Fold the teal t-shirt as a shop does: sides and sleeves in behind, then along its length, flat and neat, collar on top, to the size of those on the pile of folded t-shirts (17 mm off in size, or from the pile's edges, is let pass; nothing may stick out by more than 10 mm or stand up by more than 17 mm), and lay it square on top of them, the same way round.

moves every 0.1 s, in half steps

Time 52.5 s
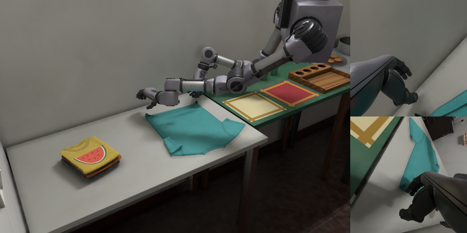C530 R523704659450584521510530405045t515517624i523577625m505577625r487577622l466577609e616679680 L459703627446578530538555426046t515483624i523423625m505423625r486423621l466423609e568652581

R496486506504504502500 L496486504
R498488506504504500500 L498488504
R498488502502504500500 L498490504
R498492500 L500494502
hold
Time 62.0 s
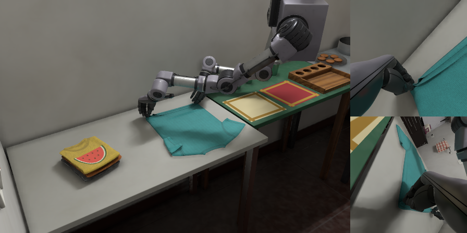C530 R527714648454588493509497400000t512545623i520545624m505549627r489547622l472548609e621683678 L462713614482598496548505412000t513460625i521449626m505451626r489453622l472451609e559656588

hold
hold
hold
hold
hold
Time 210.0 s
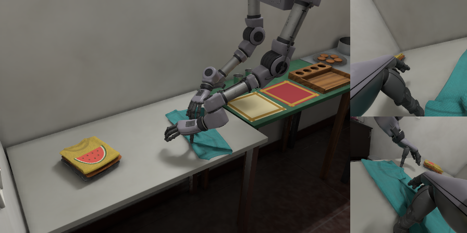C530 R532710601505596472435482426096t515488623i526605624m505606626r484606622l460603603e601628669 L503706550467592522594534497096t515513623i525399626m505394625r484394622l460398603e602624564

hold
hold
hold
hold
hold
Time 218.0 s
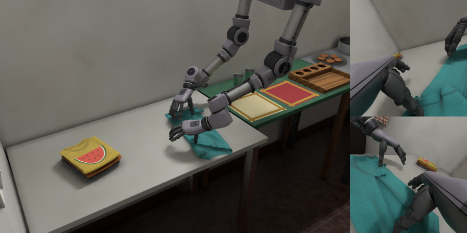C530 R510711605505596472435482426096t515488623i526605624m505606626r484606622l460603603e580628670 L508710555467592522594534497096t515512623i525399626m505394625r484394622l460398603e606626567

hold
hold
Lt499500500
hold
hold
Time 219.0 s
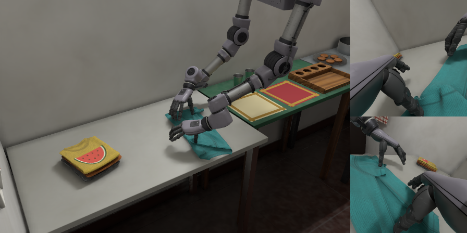C530 R510711605505596472435482426096t515488623i526605624m505606626r484606622l460603603e580628670 L508710555467592522594534497096t515512623i525399626m505394625r484394622l460398603e606626567

hold
hold
hold
Lt501499500
Lt501498501
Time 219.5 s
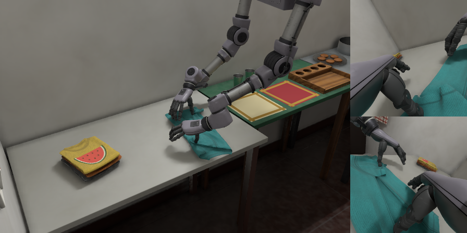C530 R510711605505596472435482426096t515488623i526605624m505606626r484606622l460603603e580628670 L508710555467592522594534497096t515512622i525399626m505394625r484394622l460398603e606626567

Lt501497501
Lt501496502
Lt500496501
Lt500496501
hold
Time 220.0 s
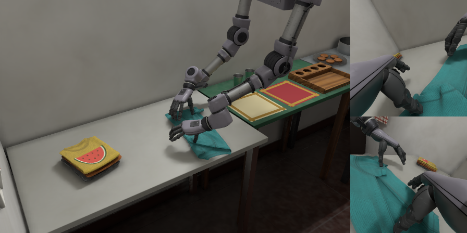C530 R510711605505596472435482426096t515488623i526605624m505606626r484606622l460603603e580628670 L508710555467592522594534497095t516507624i525399626m505394625r484394622l460398603e606626567

Lt500500499
Lt499503499
Lt499505499
Lt499505500
hold
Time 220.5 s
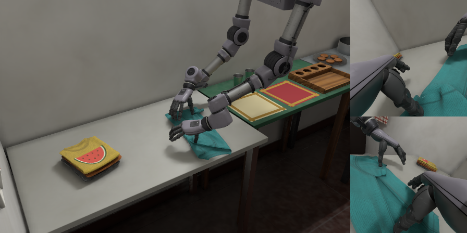C530 R510711605505596472435482426096t515488623i526605624m505606626r484606622l460603603e580628670 L508710555467592522594534497096t515511623i525399626m505394625r484394622l460398603e606626567

Lt500502500
hold
hold
hold
hold
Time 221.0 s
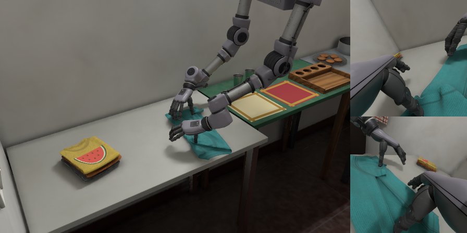C530 R510711605505596472435482426096t515488623i526605624m505606626r484606622l460603603e580628670 L508710555467592522594534497096t515512623i525399626m505394625r484394622l460398603e606626567

hold
hold
hold
hold
hold
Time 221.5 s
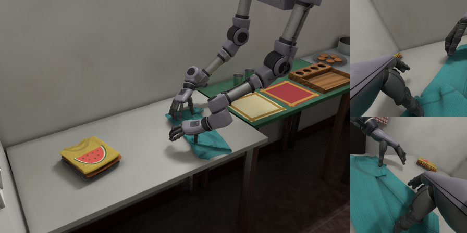C530 R510711605505596472435482426096t515488623i526605624m505606626r484606622l460603603e580628670 L508710555467592522594534497096t515512623i525399626m505394625r484394622l460398603e606626567

hold
hold
hold
hold
hold
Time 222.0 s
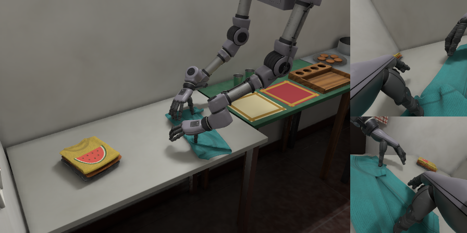C530 R510711605505596472435482426096t515488623i526605624m505606626r484606622l460603603e580628670 L508710555467592522594534497096t515512623i525399626m505394625r484394622l460398603e606626567

hold
hold
Lt499500500
hold
hold
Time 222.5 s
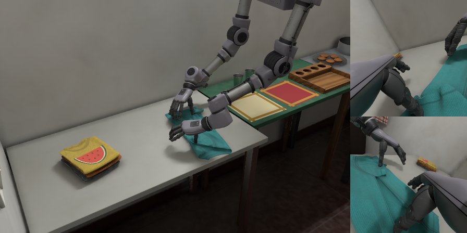C530 R510711605505596472435482426096t515488623i526605624m505606626r484606622l460603603e580628670 L508710555467592522594534497096t515512623i526399626m505394625r484394622l460398603e606626567

Lt500501500
hold
hold
hold
hold
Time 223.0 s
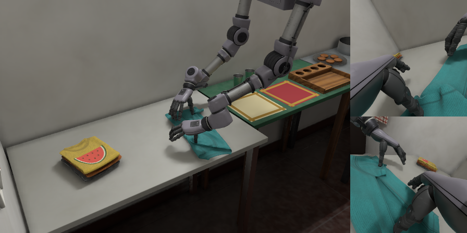C530 R510711605505596472435482426096t515488623i526605624m505606626r484606622l460603603e580628670 L508710555467592522594534497096t515513623i526399626m505394625r484394622l460398603e606626567

hold
hold
hold
hold
hold
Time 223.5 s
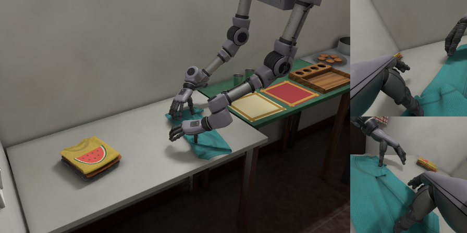C530 R510711605505596472435482426096t515488623i526605624m505606626r484606622l460603603e580628670 L508710555467592522594534497096t515513623i526399626m505394625r484394622l460398603e606626567

Lt501500500
hold
hold
hold
hold
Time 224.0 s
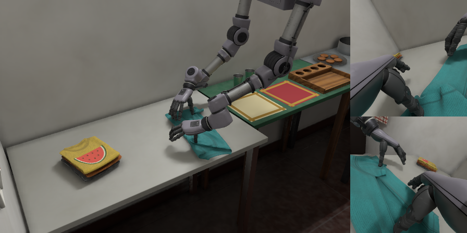C530 R510711605505596472435482426096t515488623i526605624m505606626r484606622l460603603e580628670 L508710555467592522594534496096t516512623i526399626m505394625r484394622l460398603e606626567

hold
hold
hold
hold
Lt499500499
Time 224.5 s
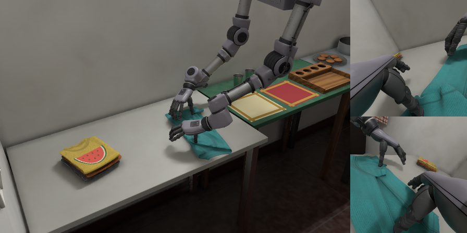C530 R510711605505596472435482426096t515488623i526605624m505606626r484606622l460603603e580628670 L508710555467592522594534496096t516512623i526398626m505394625r484394622l460398603e606626567

hold
hold
Lt500500501
hold
hold
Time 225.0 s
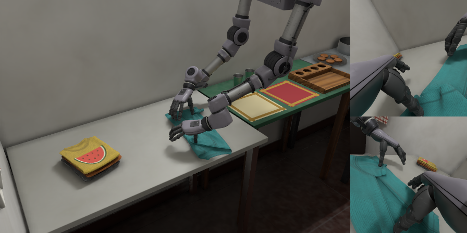C530 R510711605505596472435482426096t515488623i526605624m505606626r484606622l460603603e580628670 L508710555467592522594534497096t515512623i526398626m505394625r484394622l460398603e606626567

hold
hold
hold
hold
hold
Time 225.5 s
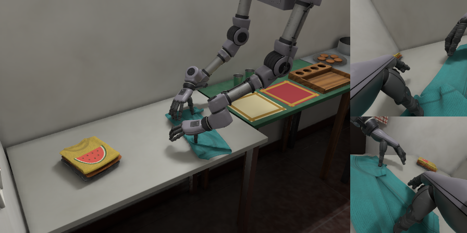C530 R510711605505596472435482426096t515488623i526605624m505606626r484606622l460603603e580628670 L508710555467592522594534496096t515513623i526398626m505394625r484394622l460398603e606626567

R506498496
R510496493
R513496491
R514496493
R514496495
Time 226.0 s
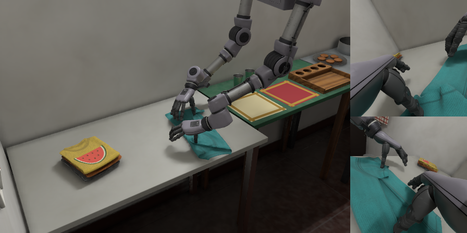C530 R513710604505596472435482426096t515488623i526605624m505606626r484606622l460603603e582628670 L508710555467592522594534496096t515513623i526398626m505394625r484394622l460398603e606626567

R516498499
R514500503
R514500507
R515500511
R517502515
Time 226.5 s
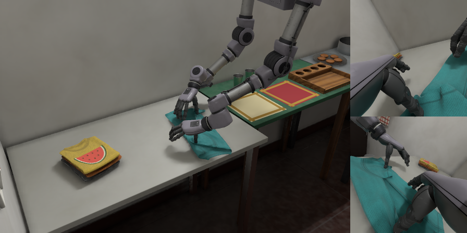C530 R517710605505596472435482426096t515488623i526605624m505606626r484606622l460603603e587628671 L508710555467592522594534496096t515513623i526398626m505394625r484394622l460398603e606626567

R515502515
R511500513
R505500516
R501500518
R495500520
